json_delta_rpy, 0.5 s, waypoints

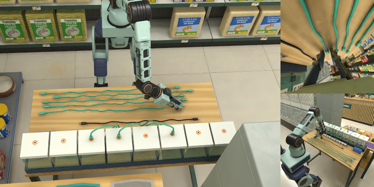R 508 286 823, -2 71 -70, -100 -2 0, 24. Camera 1407 -89 2280, -56 10 -82, 9 99 6

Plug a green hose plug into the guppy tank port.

{"arm": {"position": {"x": -0.4, "y": -0.7, "z": -3.3}, "rotation": {"roll": -0.1, "pitch": -0.1, "yaw": -0.2}, "grip": 0.00}}
